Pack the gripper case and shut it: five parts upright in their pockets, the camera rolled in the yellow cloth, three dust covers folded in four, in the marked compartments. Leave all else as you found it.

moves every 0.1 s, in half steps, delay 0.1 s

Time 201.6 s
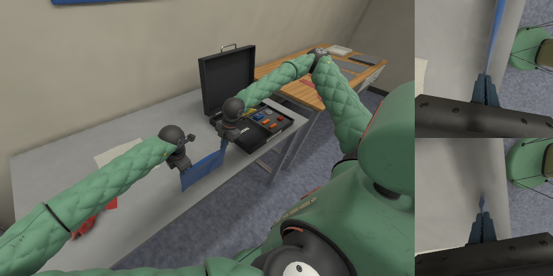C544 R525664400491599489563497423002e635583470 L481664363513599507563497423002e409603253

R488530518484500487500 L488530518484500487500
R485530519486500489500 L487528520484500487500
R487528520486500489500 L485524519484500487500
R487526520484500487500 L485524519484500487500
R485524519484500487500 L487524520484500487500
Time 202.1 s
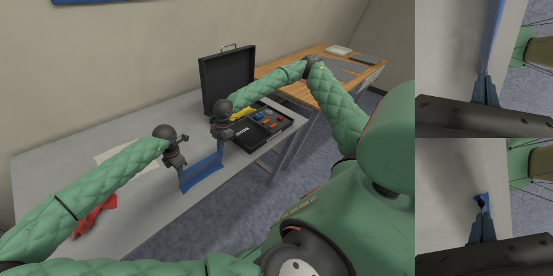C544 R521672405502597475562479425002e631591472 L477672369525597493562478424002e408608260

R484526521484500487500 L486526522484500487500
R483524522484500487500e468530501 L484526521484500487500e501514546
R486524522483500486500 L484524521484500487500
R486524522483500486500 L484524521483500486500
R484524521484500487500 L484524521483500486500
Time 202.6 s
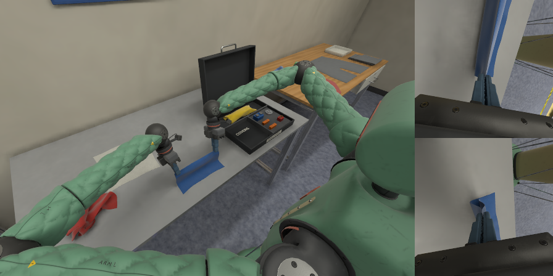C544 R516679411514591460558460429002e625599472 L472679375536591478558460429002e408612269

R483524522484500485500 L484524521483500486500
R483522522484500485500 L483520522483500486500
R483522522483500486500 L483520522483500486500
R483520522481500485500 L483520522481500485500
R484520525481500485500 L482520524481500485500
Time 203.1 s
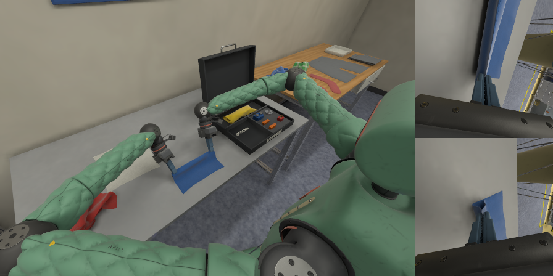C544 R512685416525582448553444436002e618606472 L468685380546582466552444436002e409616277

R482518524483500486500 L482518524483500486500
R482516524484500487500e451530492 L482516524483500489500
R482514524488500490500e456526490 L482512524487500491500e512516555
R485508519494500494500 L487508520
R491502513 L491500513498500499500
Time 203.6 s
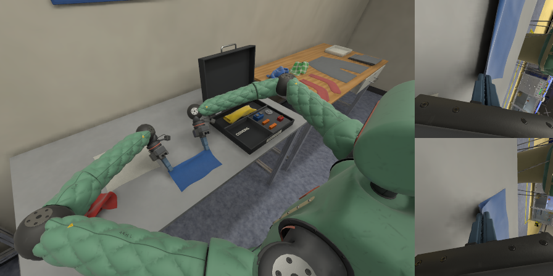C544 R506690423533570437545430445002e610613471 L462690387555570455545430445002e411621288

L498498503
hold
R503498499
hold
hold
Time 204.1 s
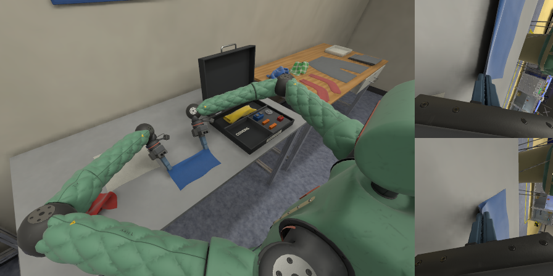C544 R505690424533570437545430445002e608614471 L462690388555570455545430445002e412621290

hold
L503498502
R503496502
R503498502
L503496499
hold
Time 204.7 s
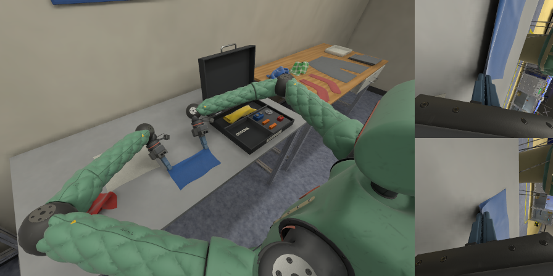C544 R505691424533570437545430445002e608614471 L462690388555570455545430445002e412621291

hold
R503496499500500500516 L503496499500500500516
hold
hold
hold
hold
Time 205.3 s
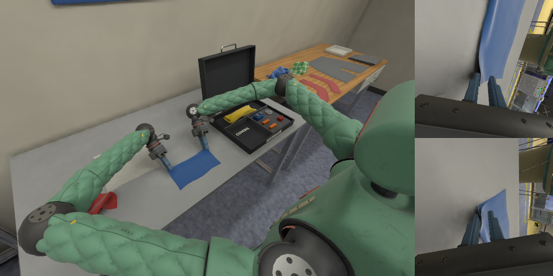C544 R505690424533570437545430445018e608614471 L462690388555570455545430445018e412621291

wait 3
R501498503 L498498503
R495496508 L495496508
R487496516 L489494517
R483494522500498500500 L485492523
R484490521502496504500 L482490524501498503500
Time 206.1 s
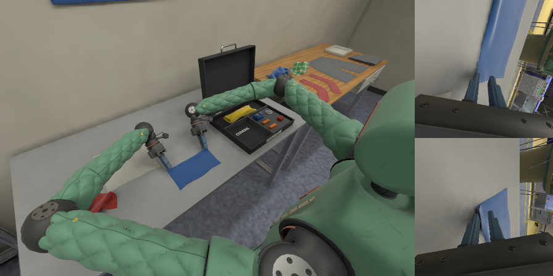C544 R503690427534570437545430445018e606615470 L459690391555570455545429446018e412622293

R490484515507492512505 L484484521503494507505
R499478504511488519500 L490478515506488513500
R508474495515484524503 L495474508509484520503
R512472489518482528500 L497472505509482523500
R513474487518480528503e519472503 L498472506509480523503
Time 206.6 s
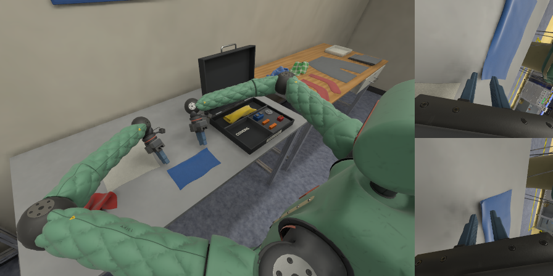C544 R502686429529580447560442445026e608611471 L456686395551578463558437447026e412618292

R511474490518480528500e524474504 L498474506509480523500
R509474489518480528504 L497472508507482522504
R510474488518480528500 L500472507507482522500
R511476486518482528503 L502474508509482523503e501470498
R511476483516482530500e525486502 L503476509509480523500
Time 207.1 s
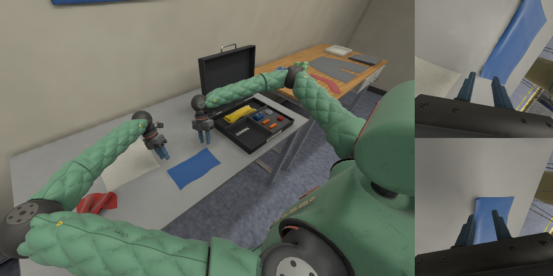C544 R504680426514593465581469451036e617603472 L455679397539589477577455455036e411610287

R510476480518480528500e527486503 L505476510507480522500
R511478479516472520500e509488501 L506478509502476518500
R515484474512468510500e496496499 L506486506496470514500
R514482471512464508500e489490498 L506486506493466510500
R515484469511464505500 L508486505493468510500
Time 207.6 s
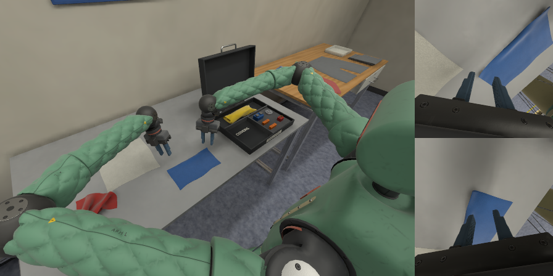C544 R507675420503598480595491469036e623598472 L456675399528595486592469474036e411602285

R516486468511464505500 L510486507493468510500
R517488466513464506500 L512486508493466510500
R517488466513464506500 L512486508493466510500
R516490465513464506500 L512488508492466512500
R516490465511464505500e483488496 L513488509492466512500
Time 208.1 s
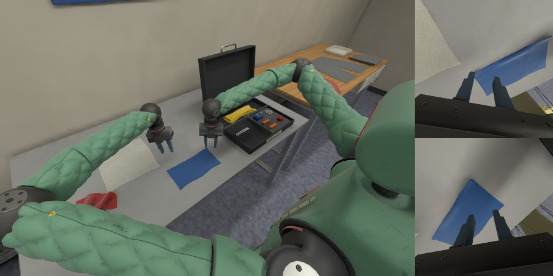C544 R511672411502600494600499505036e620594471 L458672402522597488597479508036e412596288

R516490465511466505500 L513488509493468510500
R516488465513464506500 L514488507493468510500
R514488464513464506500 L514492507493466510500
R513488465513464506500 L514492507495466511500
R511490464513464506500 L514492507492466512500
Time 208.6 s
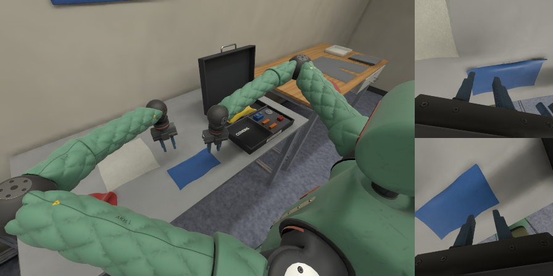C544 R514670402497600505593501536036e616589470 L461670404517598489592489538036e413592292

R507492467513464506500e479492496 L516490505492466512500
R504492469511464505500e477492495 L517492506493466510500
R495492471508470505500e474492493 L522492507495472508500
R486496467507476504500 L532492506496478507500
R471498467505486503500 L548494507497486505500
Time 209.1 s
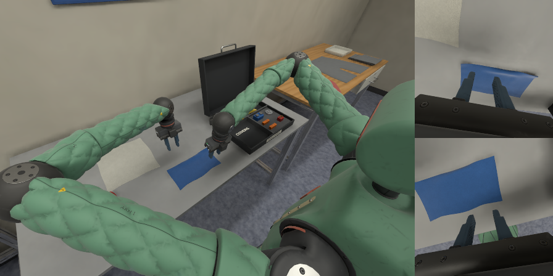C544 R513668393490599512579500562036e610585468 L466669406512598487578499562036e416587297

R460502469 L561500506
R451504473 L566504505
R449504476500500500500 L563504503
R460502484 L549502501
R476502489 L531500501e508504524
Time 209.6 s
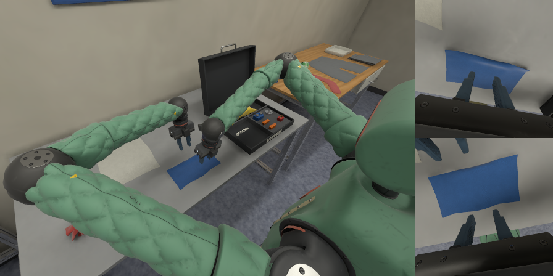C544 R501670387489599513577500564036e595586464 L481670407511598486577500564036e418586305

R490500493 L516498501e505504515
L507498500e502508511
Le502506508
hold
hold
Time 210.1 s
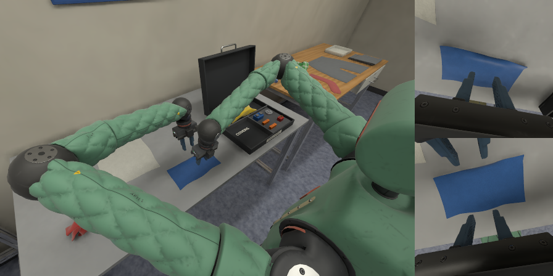C544 R500670386489598513577500564036e593587464 L483670407511598486577500564036e419586306

R503506499 L503506499
R504518498e496514502 L504518498
R502536497e490524501 L504536498
R501550496 L502550497
R501564496 L502564497
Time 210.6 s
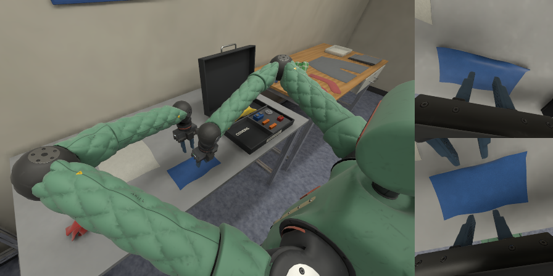C544 R500676386489598513577500564036e592588464 L483676407511598486577500564036e419587307

R501564496 L502564497502500501500
R502560497 L502562497
R503554495 L504554498
R502536497 L504536498
R504520498 L503518499
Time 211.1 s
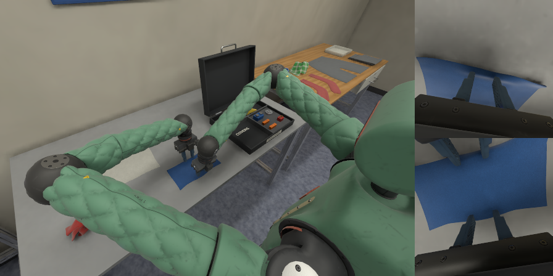C544 R499692385489599513577500564036e589599464 L483692406511598487577500564036e418597309

R503508499 L503506499
L503502499
L503500499
R503498499
hold
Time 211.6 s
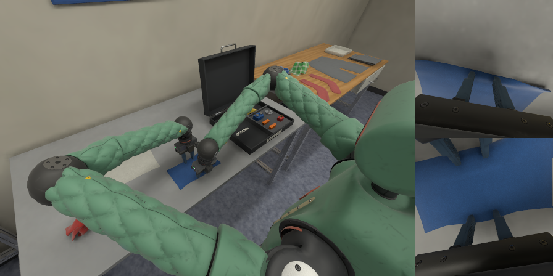C544 R499694385489599513577500564036e588601464 L483694406511599487577500564036e418598309

hold
R503500499 L503498499
R503500499500500500495 L503500499500500500495
hold
R503500499500500500490 L504498501500500500495
R504500501
hold
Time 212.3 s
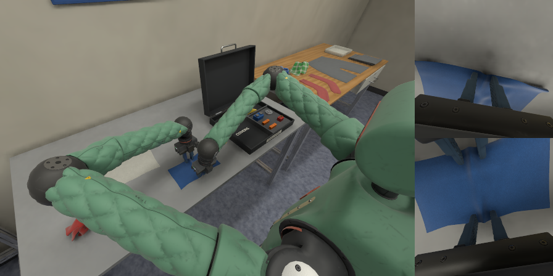C544 R500694385489599513577500564026e588601464 L483694406511599487577500564026e418599310

hold
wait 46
R503500502500500500495 L503498502500500500495
hold
L504498501500500500495
R504500501500500500495 L504498501500500500494
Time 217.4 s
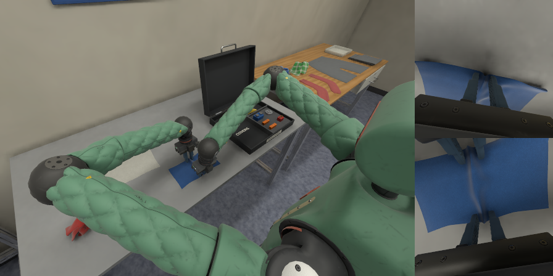C544 R500694385489599513577500564021e589602464 L483695407511598487577500564021e418599310

hold
R504500501500500500497
hold
R504500501502500501497 L504498501500500500495
hold
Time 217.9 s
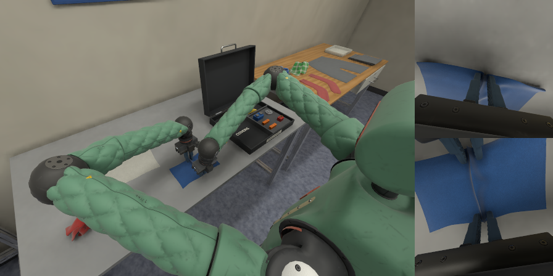C544 R500694386489599513577500564010e589602464 L484695407511598487577500564010e418599310

hold
R503500502
R503500502500500500497 L504498501500500500497
hold
R504500501
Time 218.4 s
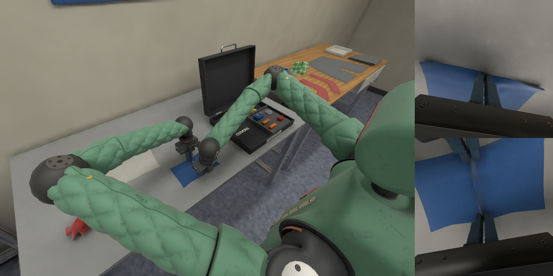C544 R500694386489598514577500564006e589601464 L484695407512598487577500564004e418599311

hold
L503498499502500501495
R503500502 L504498501
hold
hold
hold
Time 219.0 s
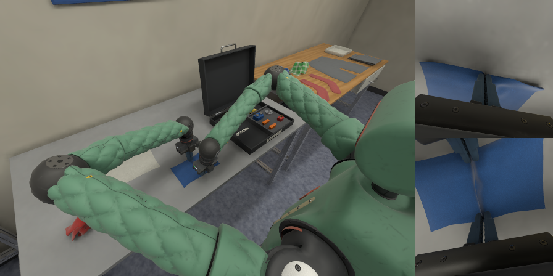C544 R501694386489598513577500564006e590601465 L484695407511599487577500564002e418599311

hold
R502494501e502498501 L502492501e506496513
R502486501e504492501 L502484501e504496512
R503472499500500500495 L503470499
R504460498 L504460498
R503452499 L503450499
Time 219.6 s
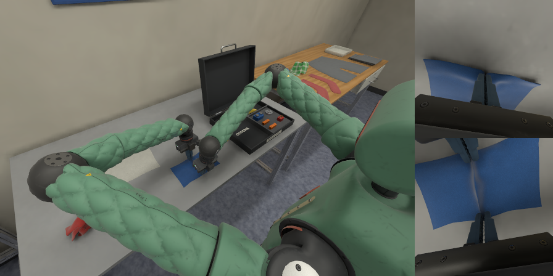C544 R501690386489598513577500564003e590598464 L484690407511599487577499564002e419595310

R503452499 L503450499
R503452499 L503452499
R503450499 L501452498
R503450499 L501452498
R503450499e510474499 L501448498e505480503
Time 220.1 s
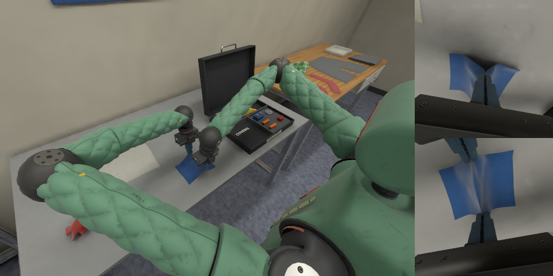C544 R501678386489598513577500564003e592592464 L484679407511599487577499564002e419591308

R503452499 L503450499
R503450499 L503450499
R503450499 L503450499
R502452501 L501452498
R502452501 L501452498497500501500
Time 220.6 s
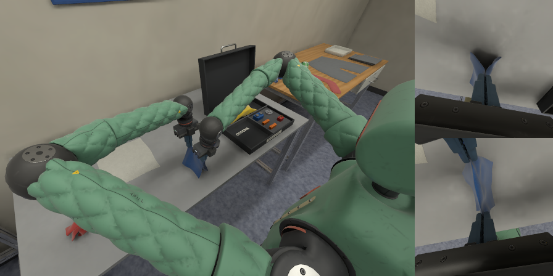C544 R501665386489598513577500564003e595583464 L484665407511599487577499564002e419583305

R503456499 L503454499
R503466499 L504466501
R503476499 L503478499
L503488499
hold
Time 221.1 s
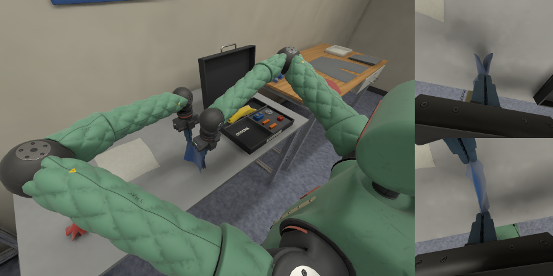C544 R501658386489598513577500564003e597579463 L484658407511598486577500564002e420580305

hold
hold
hold
hold
hold
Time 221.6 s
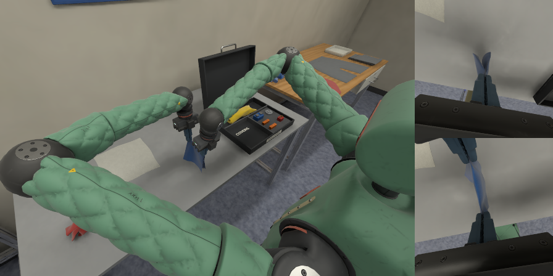C544 R501658386489598513577500564003e597579463 L484657407511598486577500564002e420580305

hold
hold
hold
hold
hold
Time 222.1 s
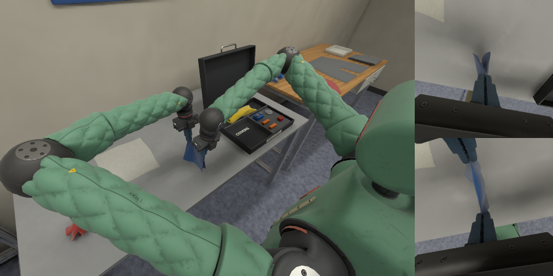C544 R501658386489598513577500564003e597579463 L484658407511598486577500564002e420580305

hold
hold
hold
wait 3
R509494504 L509494504
R518490512e525502509 L517492511
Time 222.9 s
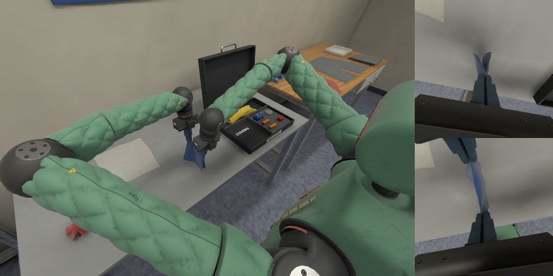C544 R501657387489598513577500564003e598579463 L485657407511598486577500564002e420580305

R531486522e543498511 L531486522e514496538
R541482532 L544480531e520492546
R550478537 L551478538e525492557
R553478537 L551480538
R551482538 L551482538
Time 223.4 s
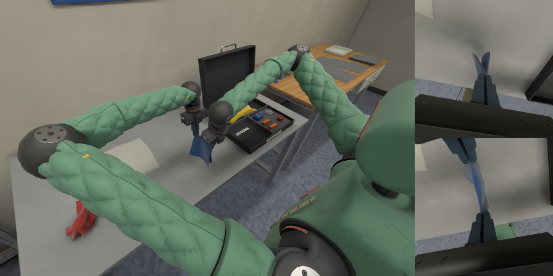C544 R510654394489598513577500564003e609577466 L493654414511598486577501564002e424577313

R553486539 L553484539503500499500
R552490541 L555490540
R554492542e579516511 L555492540
R556494542e581514507 L555494543
R555496540e584514507 L556496542
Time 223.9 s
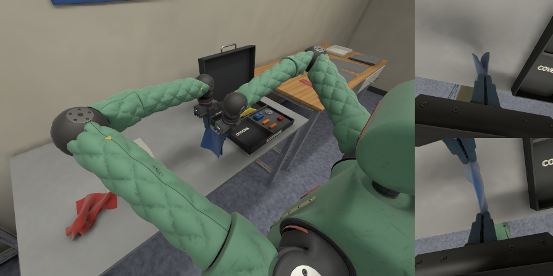C544 R526651406489598513577500564003e634579469 L509651427511599487577500564002e433576330

R556496542e583518504 L556496542
R554498542e582522503 L555496540
R553498539e579522499 L554498542
R555498540e582524496 L554500542
R554496542e581524493 L553496539
